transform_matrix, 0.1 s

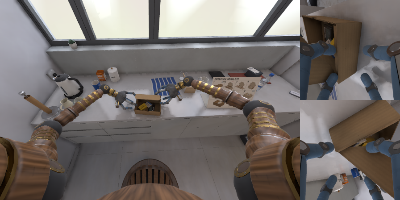R 710 -97 113, 3 71 -70, -23 69 69, 103, tips 0 -59 179, 59 0 179, 0 64 179, -58 0 179. L 682 158 55, -1 -74 -67, -70 48 -52, 83, tips 0 50 178, 52 -2 179, 3 -52 179, -50 0 179. Base. Head 0 52. Camera 112 -1 828, 62 0 -79, 0 -100 0
right matrix: -0.973 -0.228 0.025 0.710 -0.142 0.688 0.711 -0.097 -0.179 0.689 -0.702 0.113; gripper: 0.103; thumb: 0.000 -0.059 0.179; index: 0.059 0.000 0.179; middle: 0.000 0.064 0.179; ring: -0.058 0.000 0.179
left matrix: -0.712 -0.702 -0.010 0.682 -0.464 0.482 -0.743 0.158 0.526 -0.525 -0.669 0.055; gripper: 0.083; thumb: 0.000 0.050 0.178; index: 0.052 -0.002 0.179; middle: 0.003 -0.052 0.179; ring: -0.050 0.000 0.179
base: 0.000 0.000 0.000
head: -0.001 0.900

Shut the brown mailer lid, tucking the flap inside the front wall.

right matrix: -0.957 -0.282 0.065 0.711 -0.136 0.637 0.759 -0.098 -0.256 0.718 -0.648 0.101; gripper: 0.104; thumb: 0.000 -0.061 0.179; index: 0.061 0.000 0.179; middle: 0.004 0.063 0.179; ring: -0.060 0.000 0.179
left matrix: -0.709 -0.705 -0.007 0.683 -0.476 0.486 -0.733 0.159 0.520 -0.516 -0.680 0.050; gripper: 0.067; thumb: 0.000 0.049 0.179; index: 0.045 0.004 0.178; middle: -0.005 -0.046 0.178
